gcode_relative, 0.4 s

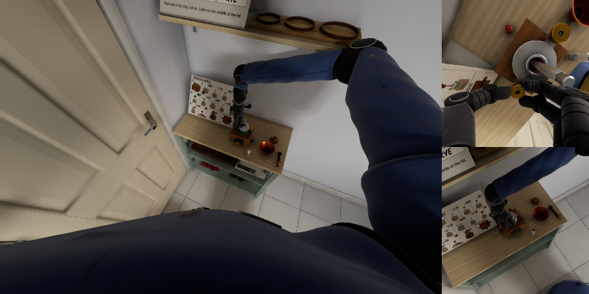R 808 -7 138, -1 1 -100, -97 -23 1, 15, tips 0 -19 157, 15 21 159, -15 17 159. Base. Camera 127 6 930, 51 7 -86, 13 -99 0

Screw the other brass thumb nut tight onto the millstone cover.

G91 G1 X2.1 Y-3.7 Z-0.1 A-0.3 B-0.1 C-43.7 S0.3
M100 (thumb) 0.0 0.2 0.9
M100 (index) 0.0 -0.5 0.9
M100 (middle) 0.0 0.8 1.0
